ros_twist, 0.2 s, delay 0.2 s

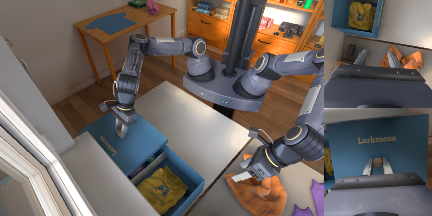R 691 -219 177, 38 -9 -92, -23 -97 0, 27. L 617 246 201, 16 -45 -88, -96 11 -24, 60. Base. Camera 977 216 814, -55 -41 -72, -54 84 -6

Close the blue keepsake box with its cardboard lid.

right_twist: {linear: {x: 0.037, y: 0.148, z: -0.002}, angular: {x: 0.00, y: 0.00, z: 0.00}}
right_gripper: {position: 0.000}
left_twist: {linear: {x: 0.000, y: 0.000, z: 0.000}, angular: {x: 0.00, y: 0.00, z: 0.00}}
left_gripper: {position: 0.060}
cmd_vel: {linear: {x: 0.000, y: 0.000}, angular: {z: 0.00}}
